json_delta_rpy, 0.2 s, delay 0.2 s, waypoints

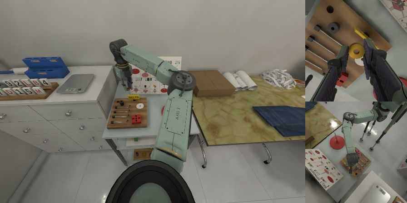R 793 136 168, 1 1 -100, 64 -77 0, 25. Base. Head -3 45. Camera 237 -4 586, 70 -4 -71, -5 -100 0

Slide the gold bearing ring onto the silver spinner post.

{"arm": {"position": {"x": -34.6, "y": -102.8, "z": 66.2}, "rotation": {"roll": -0.5, "pitch": 0.5, "yaw": 2.0}, "grip": 0.02}, "base": {"forward": -0.1, "left": 0.7, "turn_left": 0.0}, "head": {"pan": 0.1, "tilt": 0.0}}
